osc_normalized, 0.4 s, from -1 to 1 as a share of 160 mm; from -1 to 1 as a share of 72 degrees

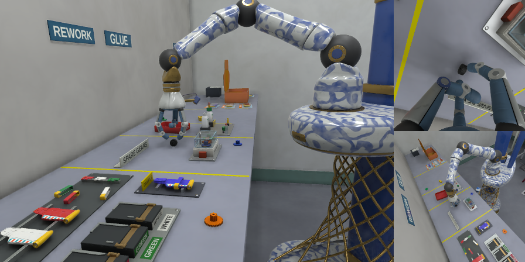R 554 -207 40, 3 5 -100, 46 89 5, 38, tips 0 29 103, 22 13 147, -23 13 147. Base. Camera 746 699 282, -28 -93 -25, -95 30 -4

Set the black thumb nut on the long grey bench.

[-0.018, -0.020, -0.049, 0.269, -0.142, -0.001, 0.47, 0.000, 0.000, 0.000, 0.000, 0.000, 0.000, 0.000, 0.000, 0.000, 0.000, 0.000, 0.000]
